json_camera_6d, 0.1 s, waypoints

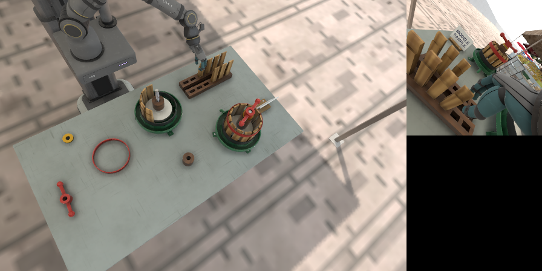R -21 -342 1112, -14 38 91, 56 79 -25, 22, tips 13 22 105, 20 57 105, 6 57 105. Base. Camera 1775, 13 -38 -92
{"arm": {"position": [-0.021, -0.342, 1.112], "rotation": [0.817, -0.477, 0.325, 0.560, 0.791, -0.246], "gripper": 0.022, "thumb": [0.013, 0.022, 0.105], "index": [0.020, 0.057, 0.105], "middle": [0.006, 0.057, 0.105]}, "base": [0.000, 0.000, 0.000]}

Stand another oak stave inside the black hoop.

{"arm": {"position": [-0.008, -0.344, 1.136], "rotation": [0.816, -0.480, 0.322, 0.562, 0.790, -0.247], "gripper": 0.011, "thumb": [0.013, 0.028, 0.105], "index": [0.020, 0.052, 0.105], "middle": [0.006, 0.052, 0.105]}, "base": [-0.001, 0.000, 0.000]}
